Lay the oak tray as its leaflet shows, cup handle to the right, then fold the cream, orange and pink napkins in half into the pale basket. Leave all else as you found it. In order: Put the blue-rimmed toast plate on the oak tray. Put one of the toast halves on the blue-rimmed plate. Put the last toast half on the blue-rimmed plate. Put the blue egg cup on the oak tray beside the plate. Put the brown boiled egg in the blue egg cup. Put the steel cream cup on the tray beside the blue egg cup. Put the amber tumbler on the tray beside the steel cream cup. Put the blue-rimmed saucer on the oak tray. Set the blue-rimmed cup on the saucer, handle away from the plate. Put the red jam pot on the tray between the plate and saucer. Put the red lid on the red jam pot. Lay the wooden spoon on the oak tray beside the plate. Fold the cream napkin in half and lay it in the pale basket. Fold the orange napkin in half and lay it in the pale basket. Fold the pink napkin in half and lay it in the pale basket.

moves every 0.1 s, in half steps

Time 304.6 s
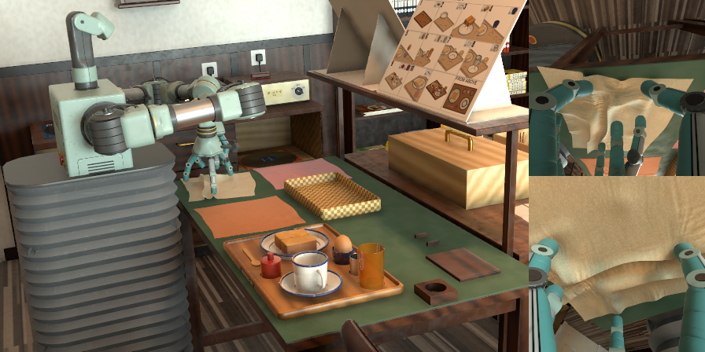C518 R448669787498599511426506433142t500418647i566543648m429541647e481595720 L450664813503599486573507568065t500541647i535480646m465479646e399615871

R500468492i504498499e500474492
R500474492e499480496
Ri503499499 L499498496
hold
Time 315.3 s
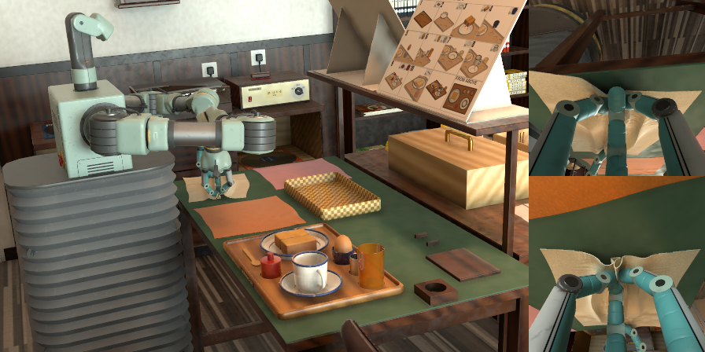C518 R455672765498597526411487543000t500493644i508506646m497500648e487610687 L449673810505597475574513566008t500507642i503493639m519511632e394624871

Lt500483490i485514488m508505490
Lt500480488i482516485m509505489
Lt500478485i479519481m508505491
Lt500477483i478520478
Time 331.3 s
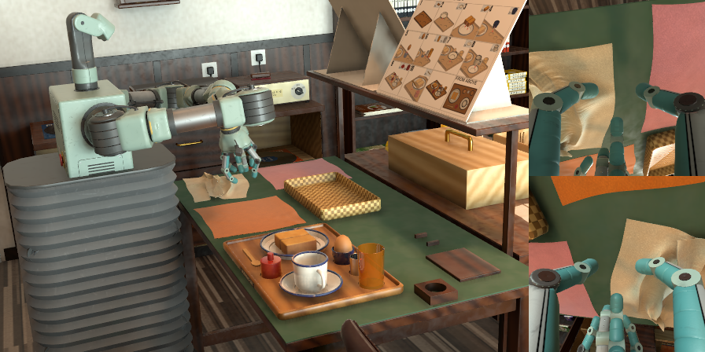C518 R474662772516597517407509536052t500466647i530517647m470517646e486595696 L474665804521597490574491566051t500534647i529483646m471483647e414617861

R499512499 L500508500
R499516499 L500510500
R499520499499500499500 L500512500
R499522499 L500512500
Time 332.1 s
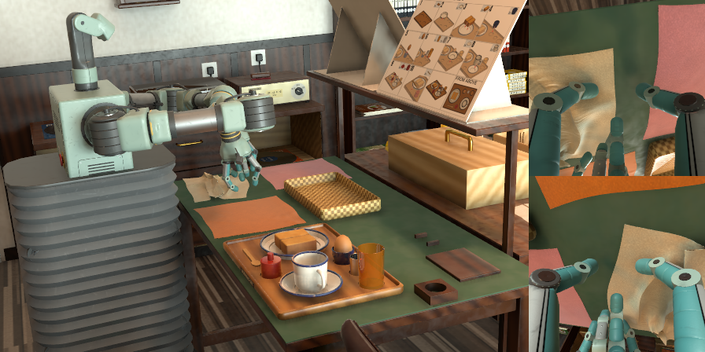C518 R474669772517597517407510536052t500466647i530517647m470517646e487599697 L474670804521597490574491567051t500534647i529483646m471483647e414620861

R499514499 L499508499
R499510499 L499506499
R499508499
hold
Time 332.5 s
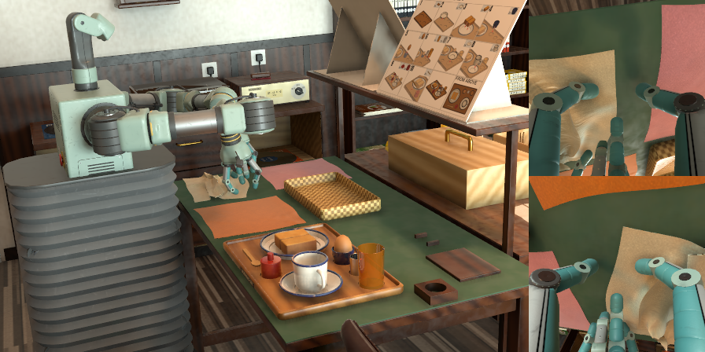C518 R474671772517597517407510536052t500466647i529517646m470517646e487600697 L474671804521597490574491567051t500534647i529483646m471483647e414620860

hold
Li501499501
L500502500
hold
Ri500501501 Li502499501
Li502499502
R503502500 L501502499
R506502500 L504502499
R507502501i501501501 Li503499502
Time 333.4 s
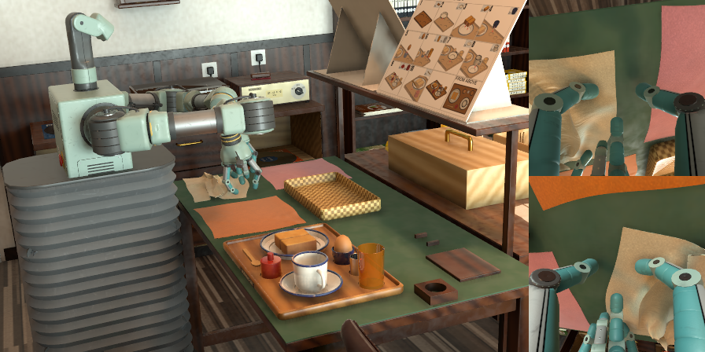C518 R474671772516597516407510536052t500466647i529517646m470517646e487601697 L474671804521597490574491567051t500534647i529483646m471483647e414620860

R510502501i501501502 L506504500
R511502503 L507504501
R514502503 L508504500i502500501
R517504503i499499501 L510504501
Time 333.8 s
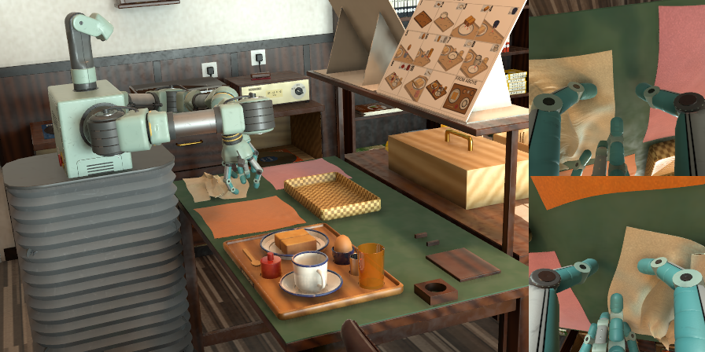C518 R475671772516597516407509536054t500466647i531520647m470517646e487601697 L475670804521597490574491567053t500534647i530481647m471483647e414620860

R518504504 L511506500
R521506504i497496500 L513506501i501503500
R521506504i496494500 L513506501
R521506504i496493500 L513506501i499506500
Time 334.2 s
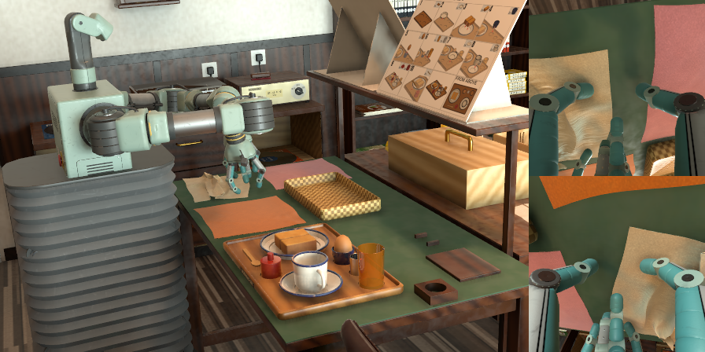C518 R478670773516597516407509536055t500466647i532522647m470517646e487601697 L476670804520597490574491567055t500534647i532478647m471483647e415620859

R524506504i496492500 L514506503i498508500
R524504504i496492499 L514506503i498509500
R523504503i497492499 L514506503i497510500
hold
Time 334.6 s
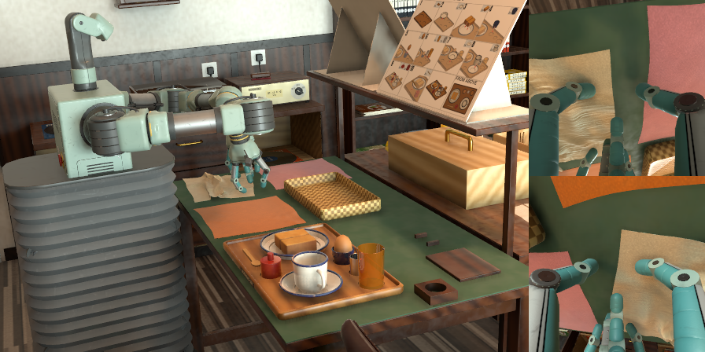C518 R481671773516597516407509536051t500466647i528516646m470517646e487601697 L478671805520597490574492567053t500534647i531481646m471483647e416620859

Li498508500
Li499507500
Ri501498500
hold
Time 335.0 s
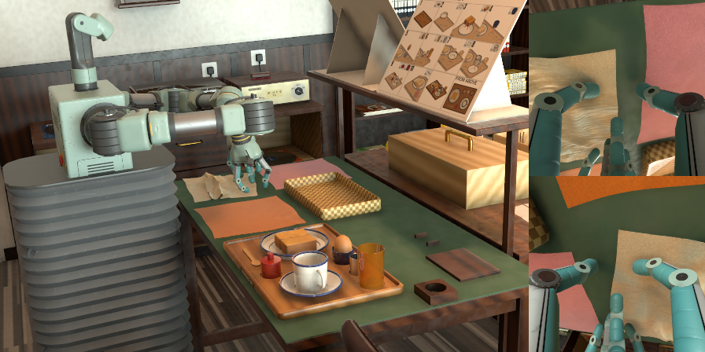C518 R482671774516597516407510536050t500466647i527514646m470517646e487601696 L479671805521597490574491567050t500534647i528486646m471483647e416620859

Ri502499501 Li500504501
Li501503501
Ri503500501 Li501502501
hold
Ri503501501 Li502501501
R503500500i504501501 L503502500
R506500500i504502501 L506502500i502500501
R510500501 L506502500
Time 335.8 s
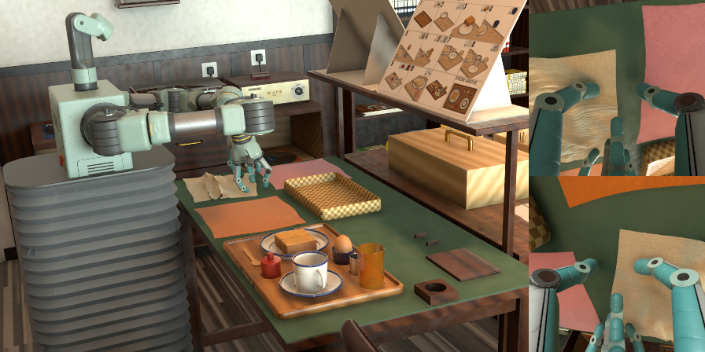C518 R482671774517597517407510536051t500466647i528516646m470517646e487601696 L479671805521597490574491567051t500534647i529484647m471483647e416620859

R513502501i504502501 L508502500i502500501
R514502503 L508504500
R517502503 L510504501
R520502503i502498501 L513504501
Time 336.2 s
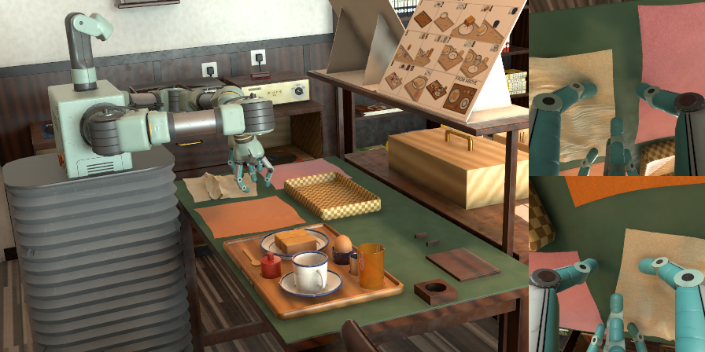C518 R484671774516597516407509536055t500466647i532521647m470517646e487601697 L480670805521597490574491567053t500534647i530482647m471483647e416620858

R523504503 L514504503
R524504504i499495500 L516506501i500503500
R524504504i498494500 L514506503i500504500
R524504504i498493500 L517506503i499505500
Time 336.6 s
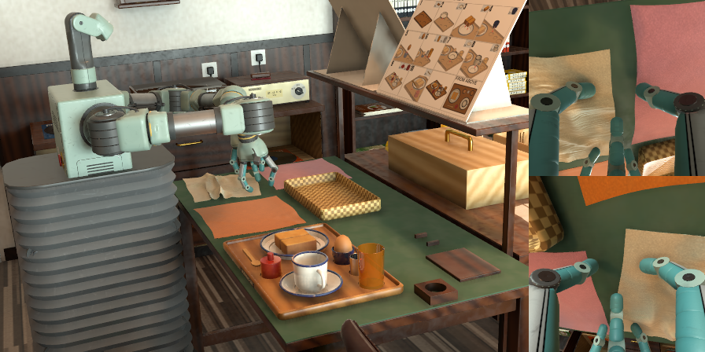C518 R487671775516597516407509536055t500466647i532521647m470517646e487601697 L481670806520597490574491567054t500534647i531480647m471483647e417619858

R524504504i497493500 L517506503
R524504504i497493500 L517504503i498506500
R523504503i497493500 L514504503i498507500
R523502503 L514504503
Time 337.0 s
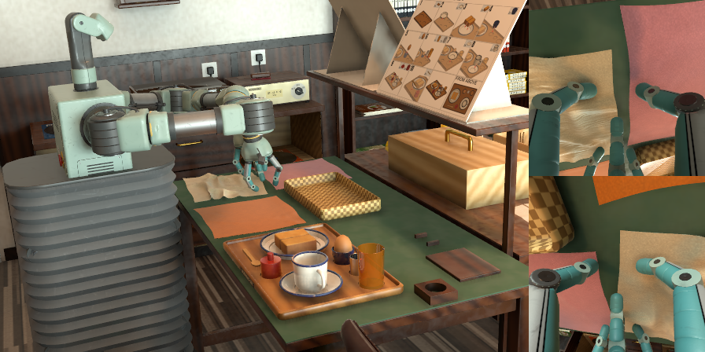C518 R490671776516597516407509536052t500466647i530517647m470517646e487601697 L484671806520597490574491567052t500534647i530482647m471483647e418619857

R521502504 L513504501i499507500
R521502504 L513504501i499506500
R518502504 L513504501
R516502501
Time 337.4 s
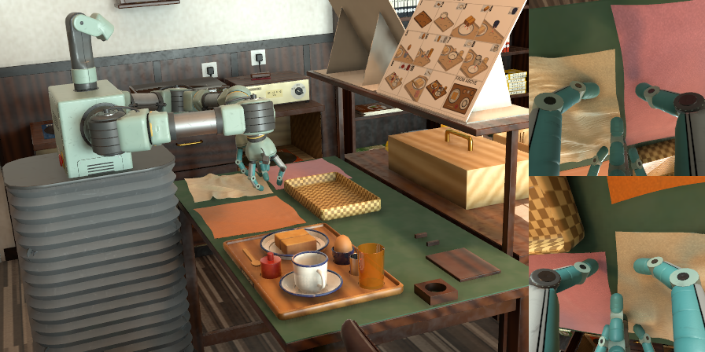C518 R493671777516597516407509536051t500466647i529515647m470517646e487601698 L486671806521597490574491567051t500534647i529484646m471483647e419619856

R514502503i499498500 L510502501
R513502501 Li500503500
R510502501i500499500 L507502501
hold
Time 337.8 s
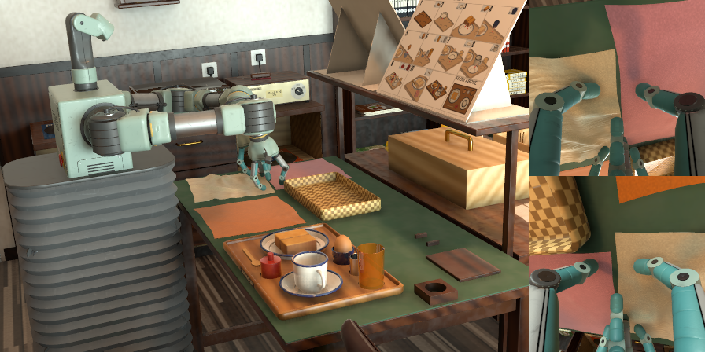C518 R495671777516597516407509536051t500466647i529516646m470517646e487602698 L487671807521597490574491567050t500534647i528485646m471483647e419619856

Li501502500
Ri500499501 Li501501500
Ri500499501
Li502500501
hold
R501496499i500500501 L500496500
R501490499 L497490500i502500501
R499482499 L496482499i502499501
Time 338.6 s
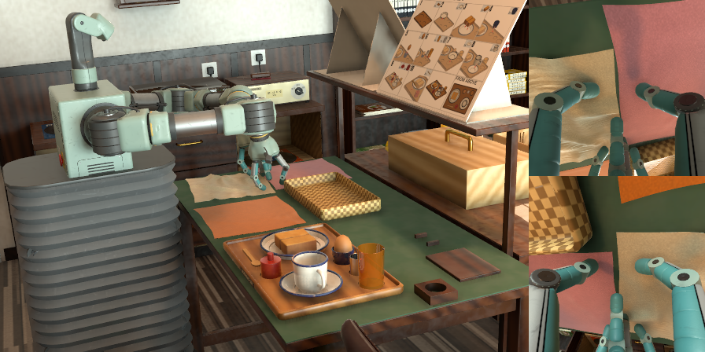C518 R495671777516597516407510536052t500466647i529517647m470517646e487601698 L487671807521597490574491567051t500534647i529484647m471483647e419619856

R494474497 L491474497
R491474497i500500499 L491474497i500499500
Li499499500
Ri500501499
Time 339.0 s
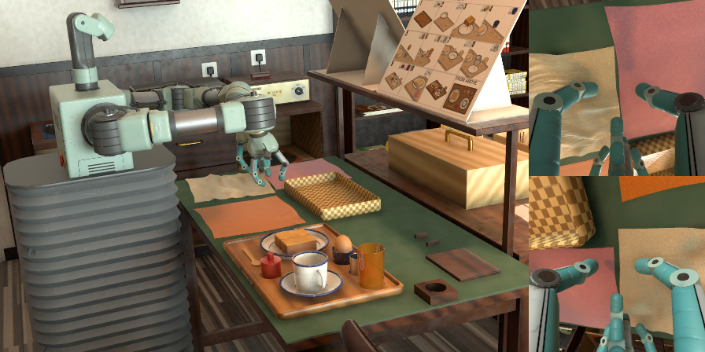C518 R495667777517597517407510536052t500466647i529516647m470517646e487599697 L486667807521597490574490567052t500534647i530484647m471483647e419617857

hold
hold
R490490496501500501500t500502499i499499500m501500500 L487488499499500501500t500498500i497501499m502501500
R477482492503500503500t500506498i494496498m506497498 L475482497t500493498i490505497m509505497
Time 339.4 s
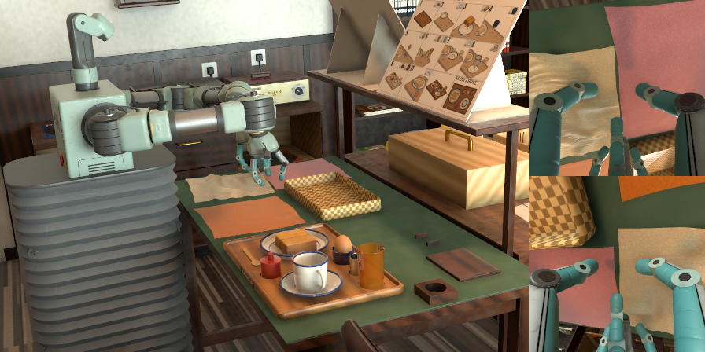C518 R495667777517597517407510536052t500466647i529517646m470517646e487599697 L486667807521597490574491567051t500534647i529483647m471483647e419617857

R465482488503498506500t500502500i498499500m502499500 L460482497496500504500t500497499i495503498m504502499
R456488485503498508500t500505499i494497499m506497499 L452490497493500507500t500492498i489506497m510506497
R452496483504498510500t500499501i502501501m499501501 L448496499492500509500t500502501i504498501m497498501
R450500482506498511500 L445500499492500509500m496498502
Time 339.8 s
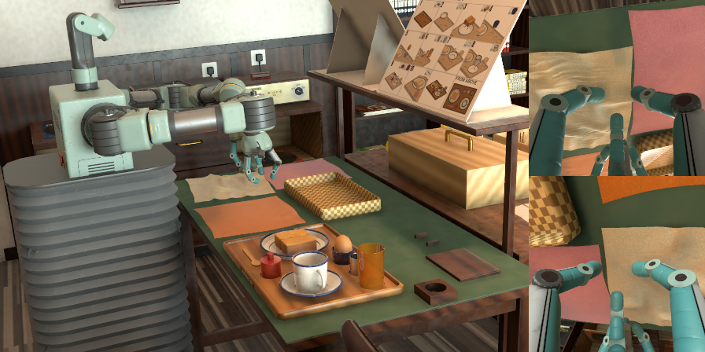C518 R489665775514597518407506535042t500471646i525515646m474515646e487599694 L480665807519597487574494567035t500528645i521488644m478487645e416617860

R449500481506498511500m498501501 L445500499492500509500i507496502
R449500481504498513500 L443500500493500510500
R449500481504498513500t500499500 L443500500493502510500
R449500481504498510500 L443500500493502510500
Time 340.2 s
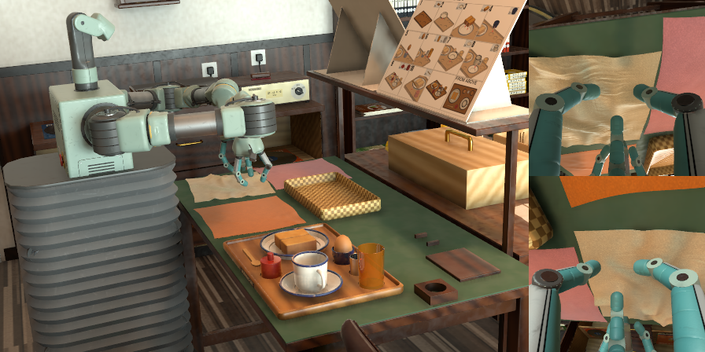C518 R480666772506597521406499535047t500469647i527516646m473516647e487601690 L471666806514598483574501567046t500531646i527484646m473485647e411618863

R450502482504498510500 L445502499492502509500
R450502482504498510500 L448500499493500507500
R455500483504498510500 L450500499493500507500
R459500485504498510500e500508486 L456500499493500507500
